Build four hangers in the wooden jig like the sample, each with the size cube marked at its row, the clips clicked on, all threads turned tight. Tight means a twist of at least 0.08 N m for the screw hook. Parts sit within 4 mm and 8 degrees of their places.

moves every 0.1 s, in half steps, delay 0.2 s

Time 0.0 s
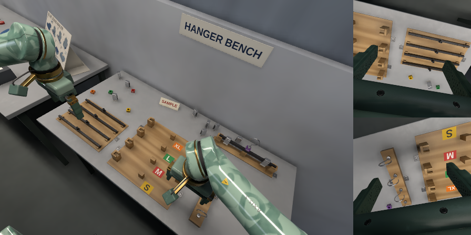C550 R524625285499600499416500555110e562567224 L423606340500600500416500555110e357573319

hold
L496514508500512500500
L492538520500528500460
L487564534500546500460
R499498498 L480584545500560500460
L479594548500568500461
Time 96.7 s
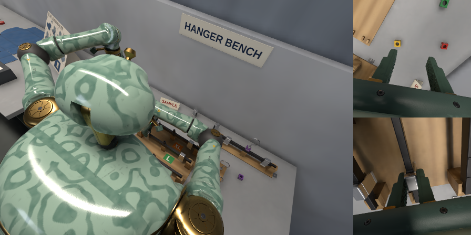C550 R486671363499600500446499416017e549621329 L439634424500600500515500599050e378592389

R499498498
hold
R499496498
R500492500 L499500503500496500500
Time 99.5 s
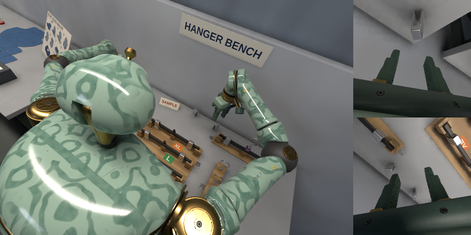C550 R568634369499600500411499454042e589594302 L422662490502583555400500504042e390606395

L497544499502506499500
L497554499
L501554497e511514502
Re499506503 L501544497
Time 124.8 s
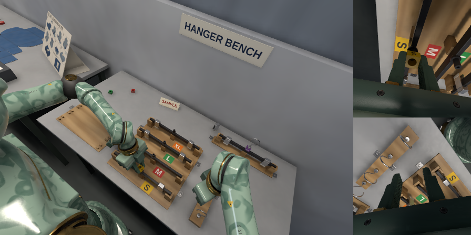C550 R541634282500600499411499454036e542599213 L485662313527595482554500584021e414608370

L502502495506500511500
L502502495513500519500
L503504497517500526500
L501506497518500528500
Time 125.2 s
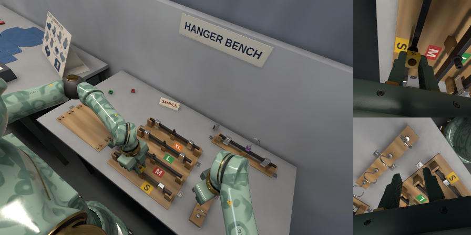C550 R541634282500600499411499454036e542599213 L485663313519597487554501584021e419605366

L499508498515500525500
L498510501510500516500
L498510501507500508500
L498510501
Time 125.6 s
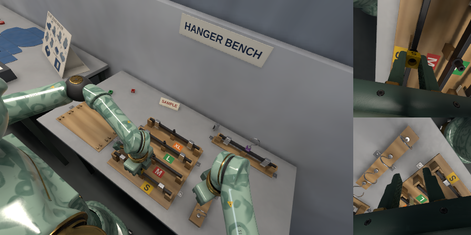C550 R541634282500600499411499454036e542599213 L485664313501600498554501584021e427599358

L498508501
hold
hold
L500500500500500500519
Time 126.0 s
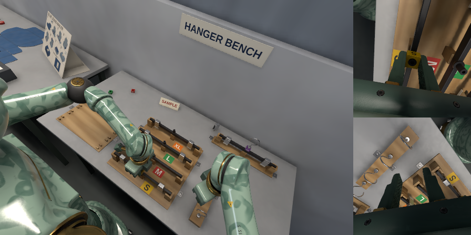C550 R541634282500600499411499454036e542599213 L485666313500600499554500584021e428600357

hold
hold
hold
L499496498
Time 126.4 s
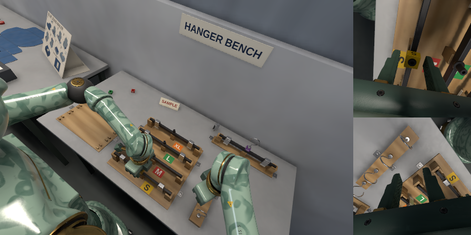C550 R541634282500600499411499454036e542599213 L485666313500600499554500584040e428600357

L499478498
L494458502500498500500
L472460522500488500500
L445474549500478500500e450476553
L424486568501468502500e432480566
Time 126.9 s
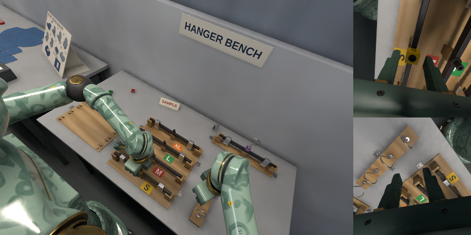C550 R541634282499600499411499454036e542599213 L484661313500600500552500585040e426595360

L414494576501462502510
L408500578500460500500
L406504579498462501500
L407504580499462503500
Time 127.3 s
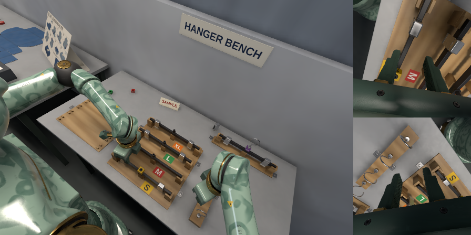C550 R541634282499600499411499454036e542599213 L468658328501600500530500595051e408591374

L407504580501460502500
L406506579501460502500
L407506580501460502500e382504526
L407508580501460502500
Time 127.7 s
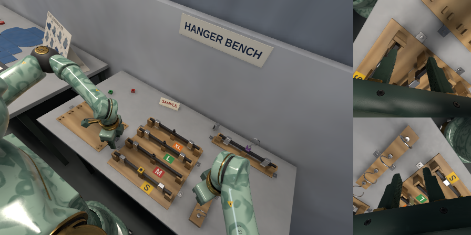C550 R541634282499600499411499454036e542599213 L448659345501600499502501600050e384588384

L406510579499460503500
L406508579499460503500
L407508580501460502500
L407508580501460502500
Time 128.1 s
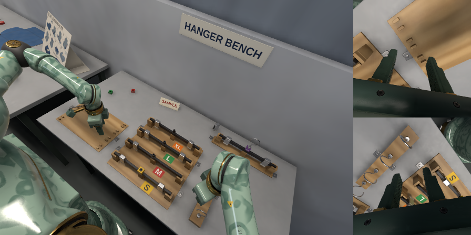C550 R541634282499600499411499454036e542599213 L428661362500600499472501596050e358590385

L407508580501462502500
L407508580501462502500
L406510579501460502500
L406510579501460502500
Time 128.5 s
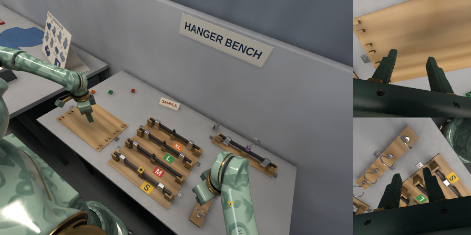C550 R541634282499600499411499454036e542599213 L409662380500600499446501584050e335593379

L407510580501460502500
L407510580501460502500
L406510579503460501500
L406510579503462501500
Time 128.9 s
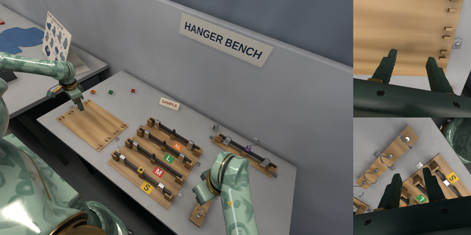C550 R541634282499600499411499454036e542599213 L390664397500600499423501564050e321596372

L406510579501462502500
L412510577501462502500
L419508572501464502500
L433506557501470502500
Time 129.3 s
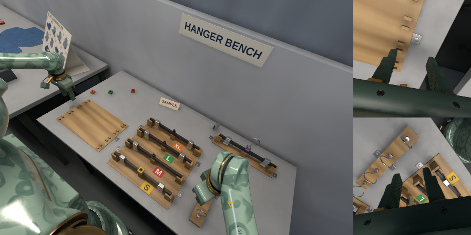C550 R541634282500600499411499454036e542599213 L370666414500600499408501540050e316598367

L449506543503478501500
L470502525503488501500
L489500510
hold
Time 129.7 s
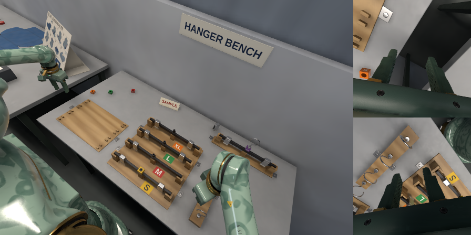C550 R541634282500600499411499454036e542599213 L357668425500600499402500521050e316599367

hold
hold
B502499500
B506496500
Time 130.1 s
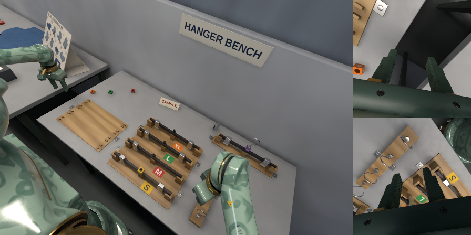C550 R541634282500600499411499454036e542599213 L356668426499600499402500520050e316599368

B511494500
B516491499
B520489499
B523487499
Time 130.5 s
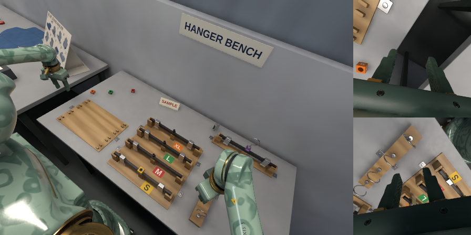C550 R545634284500600499411499454036e546599216 L361668428500600500402500520050e321599370

B525486499
B526485499
B527485499
B526485499
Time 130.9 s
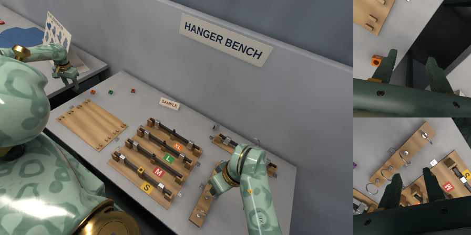C550 R556634290500600499411499454036e557599221 L372668434499600499402500521050e332599376

B525486499
B523487500
B519489500
B515491499
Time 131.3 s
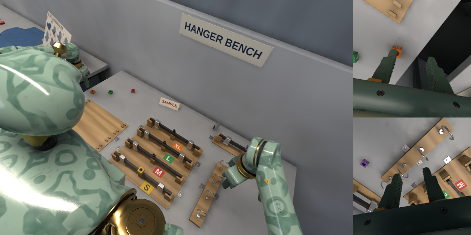C550 R567634295500600499411499455036e568599227 L384668440499600499402499521050e343599382

B511494499
B507496500
hold
hold
